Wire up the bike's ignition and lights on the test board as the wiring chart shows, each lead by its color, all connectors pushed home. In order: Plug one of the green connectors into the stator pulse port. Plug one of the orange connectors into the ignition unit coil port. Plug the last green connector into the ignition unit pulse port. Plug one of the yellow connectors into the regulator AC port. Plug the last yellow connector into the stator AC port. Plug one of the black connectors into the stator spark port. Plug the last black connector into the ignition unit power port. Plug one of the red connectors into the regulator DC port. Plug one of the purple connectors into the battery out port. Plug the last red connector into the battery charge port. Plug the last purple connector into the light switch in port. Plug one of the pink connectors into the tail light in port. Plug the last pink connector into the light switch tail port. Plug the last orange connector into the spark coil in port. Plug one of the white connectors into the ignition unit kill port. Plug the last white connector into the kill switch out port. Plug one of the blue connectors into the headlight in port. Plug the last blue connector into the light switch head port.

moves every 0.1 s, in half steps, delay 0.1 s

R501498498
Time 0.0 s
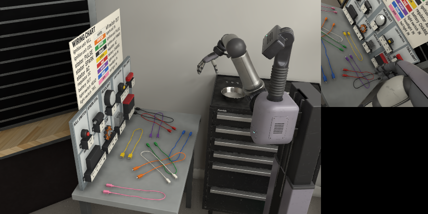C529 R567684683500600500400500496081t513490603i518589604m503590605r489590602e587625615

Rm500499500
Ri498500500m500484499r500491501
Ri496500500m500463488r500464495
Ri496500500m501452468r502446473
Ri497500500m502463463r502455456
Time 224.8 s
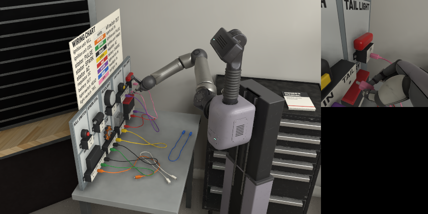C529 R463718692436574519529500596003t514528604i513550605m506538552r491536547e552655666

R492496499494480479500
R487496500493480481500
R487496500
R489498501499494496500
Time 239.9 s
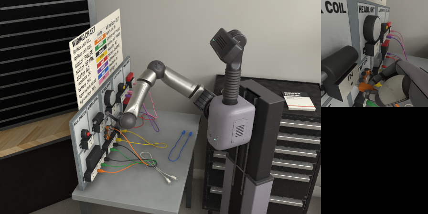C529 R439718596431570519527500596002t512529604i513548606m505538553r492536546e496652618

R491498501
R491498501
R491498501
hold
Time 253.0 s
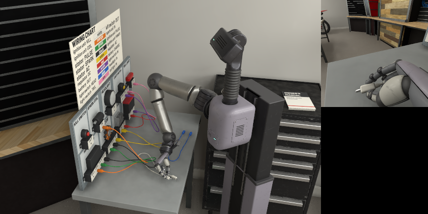C529 R507767563535567434412501453000t507532602i520547605m505538553r492536547e496677639

R406492466485578487500
R397504469487584489500
R397508473487586489500
R399506476489588490500
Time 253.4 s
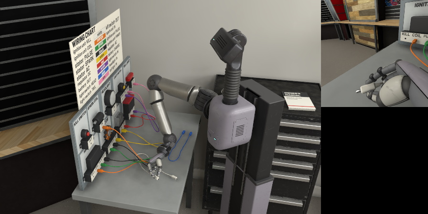C529 R493764557511559420401505491000t506532602i520547605m505538553r492536547e494680637

R403502481488590492500
R404498484488592492500
R408492485488592492500
R410488486488592492500
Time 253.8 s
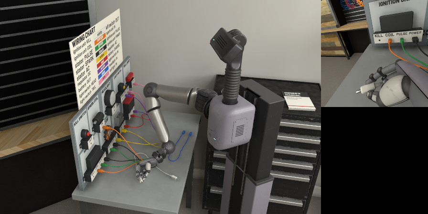C529 R475764554474554420408511537000t506533602i520547605m505538553r492536547e490687628

R414484487490594493500
R418482488492594491500
R420482489494594487500
R423482492495594484500
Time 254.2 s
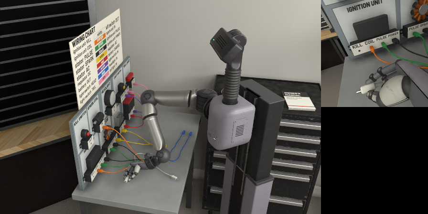C529 R459762552440552439438518576000t506533602i520547605m505538553r492536547e487692616

R427482498495594477500
R434484504494592473500
R438490509491586470500
R441500513490576472500
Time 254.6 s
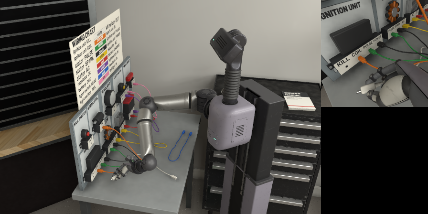C529 R446760553423558474486525596000t506533602i520547605m505538553r492536547e486694605

R443510515490560480500
R443516515494542487500
R450518513496524492500
R460516512
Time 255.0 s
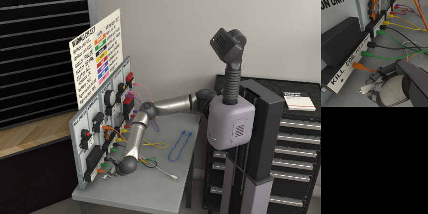C529 R437761556426567499525529593000t506533602i520547605m505538553r492536547e487697597

R477510507498504499500
hold
Rt509515495r500501499
R500498500
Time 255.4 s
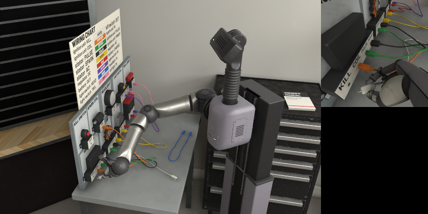C529 R431764558427569502530529591000t506533602i520547605m505538553r492536547e487699594

hold
hold
R504498482
R505498464t510514496i497484493
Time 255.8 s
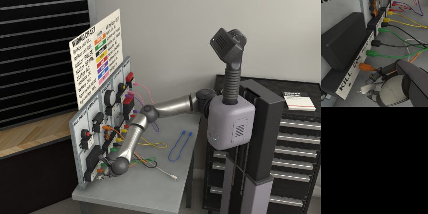C529 R431764558427569502530529591000t506533602i520547605m505538553r492537547e487699594

R505498447t510513496i497485493
R500498441
R497498451
hold
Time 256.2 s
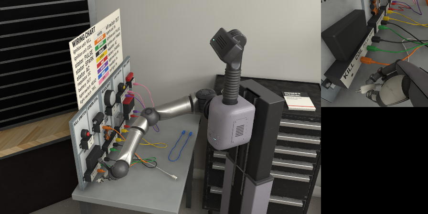C529 R431764551427569502530529591000t506532603i519548605m505538553r492537547e489700588

R502498507t509513495i498485493
R504498541e488498549
R504498558
R504498558
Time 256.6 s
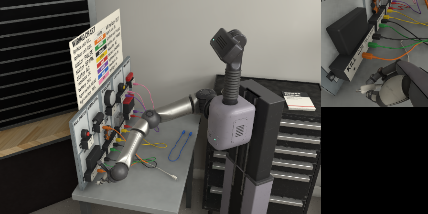C529 R431764550427569502530529591000t507531603i518548605m505538553r492537546e489700586

R504498539
hold
R502498507t507514496i498486494
hold
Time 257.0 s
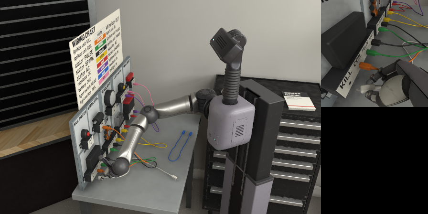C529 R431764557427568501529529591000t507531603i518548605m505538553r492537546e487700594

hold
hold
hold
hold
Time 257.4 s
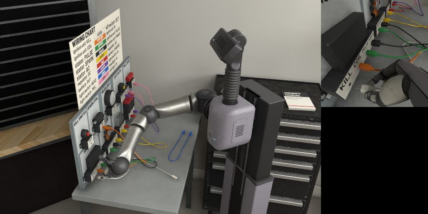C529 R431764558427569502530529591001t508529604i514548605m505538553r492537547e487700594

hold
R507498498 B501499500
R513498500 B504498500
R521498500 B508497500
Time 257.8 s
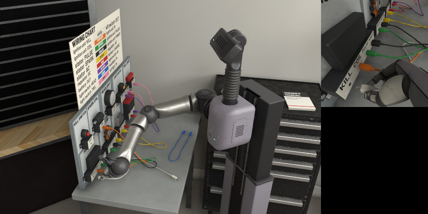C529 R431764557427568502530529591002t508529604i514548605m505538553r492537547e487700594

R525498502 B511496500
R530500499 B511496500
R531498502 B511496500
R532498500 B509496500
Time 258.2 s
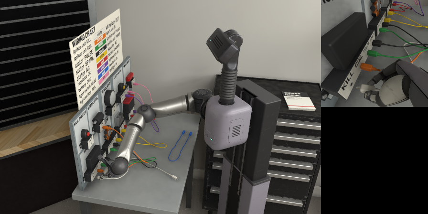C529 R430764557427569502529529591002t508529604i514548605m505538553r492537546e483699596

R523496499 B507497500
R515498500
hold
hold
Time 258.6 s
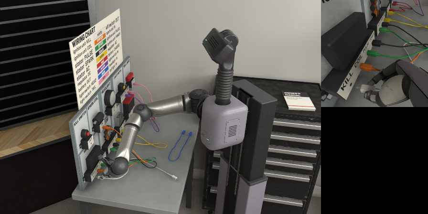C529 R430764558427569502530529591002t508529604i514548605m505538553r492537546e479699597

hold
hold
hold
hold
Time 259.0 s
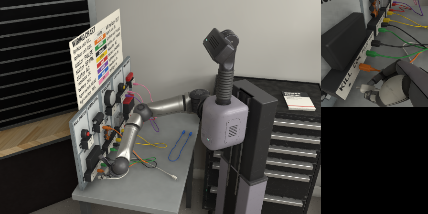C529 R431764558427569502530529591002t508529604i514548605m505538553r492537546e479699597

hold
R496492499499510491500
R490486497497518484500
R487486496494516486500
R489490496497510491500
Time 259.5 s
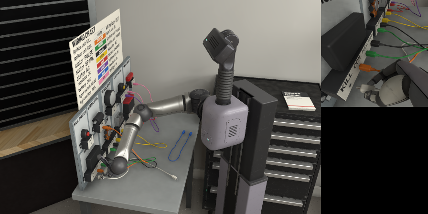C529 R430763558430571504534529590002t508529604i514548605m505538553r492537546e479699596

R491496501
R493498502
R493498502
R493498502
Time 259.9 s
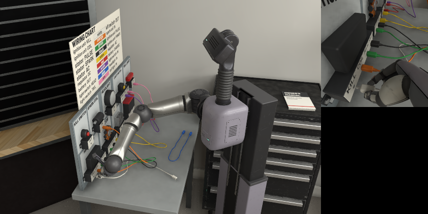C529 R428762558433574506539528587002t508529604i514548605m505538553r492537546e480699594

R491498501
R491498501
hold
hold
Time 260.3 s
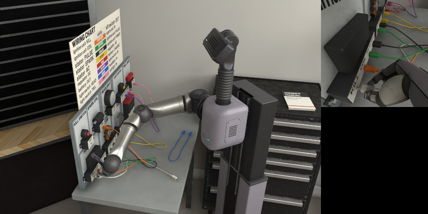C529 R427762558433574506539528587002t508529604i514548605m505538553r492537546e480699594

hold
R497498497500502500500t506520492i503480491r500500501
R495498496500506500500t508531484i506470483m500500501r500499501
R491498495498508499500t509536479i507466477
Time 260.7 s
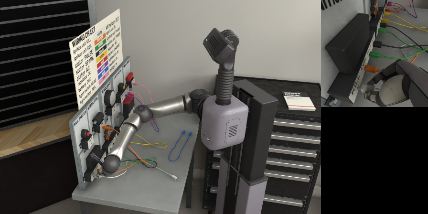C529 R427762558433574506540528587001t508529604i514548605m505538553r492537547e480699594

R489498494499510497500i507465477
R487498494499510497500t510535480
R485500493499510497500m500500499r500501499
hold
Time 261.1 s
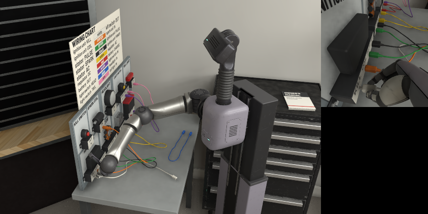C529 R426762558435575510545528585000t506532603i514549605m505538553r492536547e480699591

hold
hold
hold
hold
R484502497500502500500
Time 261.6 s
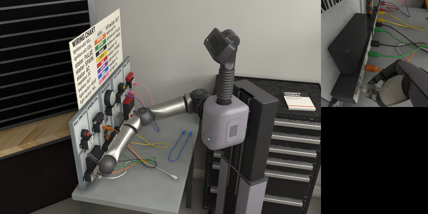C529 R426762558436576511547528584000t506532603i514549606m505538553r492537547e481700589

R480502496500506500500
R478502495498510499500
R478502497498508499500
R480502498498506499500
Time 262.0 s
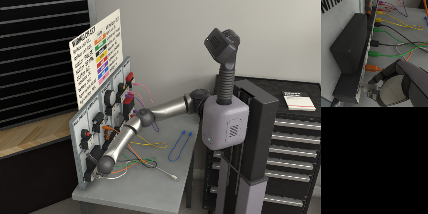C529 R425762557437577514551527582000t505534602i513551606m505538553r492537547e481700587

hold
hold
hold
Ri508460475
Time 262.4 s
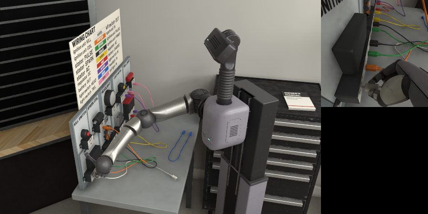C529 R424762557438577515553527580000t504536601i513552606m505538553r492537547e482701585

hold
hold
R484504497499500502500
R482504496500502500500
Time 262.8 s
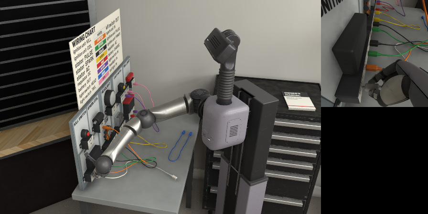C529 R424762557438577515553527580000t504537601i514553606m505538553r492537547e482701585

R480504496500504500500
R478504497
hold
R482504498t513526484
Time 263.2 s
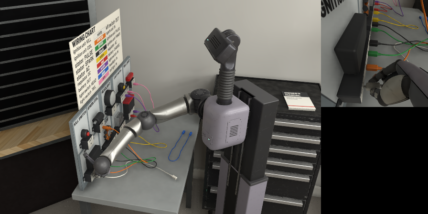C529 R423762557439578517555526579000t503540600i514555606m505538553r492537547e483701582

hold
hold
hold
hold
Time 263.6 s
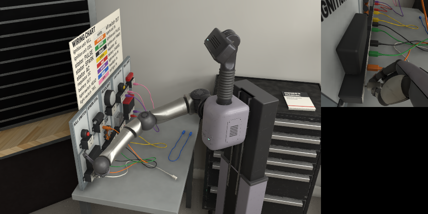C529 R423762557439578517556526579000t502542599i514555607m505538552r492537547e483701581

R483504493
R482502492
R480502491
R478502491t514522487
R479504493
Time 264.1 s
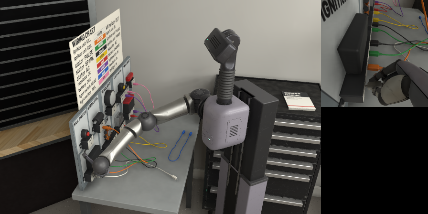C529 R422762557439578517556526579000t502543598i514557607m505538552r492537547e484702580

hold
R483504494
hold
hold
R482504492
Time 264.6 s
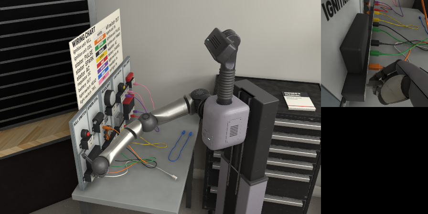C529 R422762557439578517556526579000t502545597i514559607m505539552r492537547e484702579

hold
R480504489
R480504491
hold
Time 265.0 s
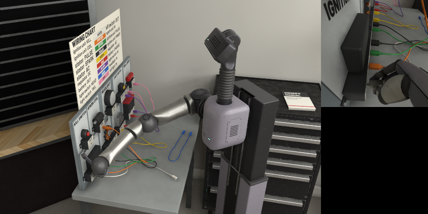C529 R422762556440578518556526579000t503546597i514560607m505539552r492537547e485702578

hold
hold
Rt513517490
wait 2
R490508499t512512494i507455479
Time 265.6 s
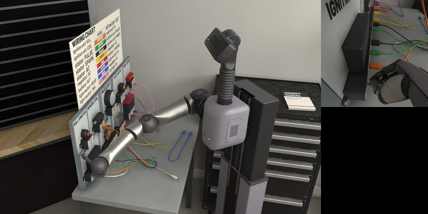C529 R421762556440578518556526579000t503547597i513561607m505539552r492537547e485702576

R499510504t512508497i506459483
R506510508t511506498i505462485
R508510509t511505498i504465487
R506508506499490504500t511507498i504471490
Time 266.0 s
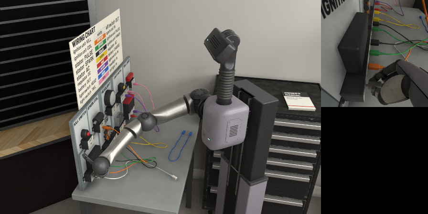C529 R422763557439577517555526579000t503541600i514556607m505538552r492537547e484702580

R505504504500480506500i503476492
R501502503501472509500t510510497i502479493
R501502503501470509500
R501500503
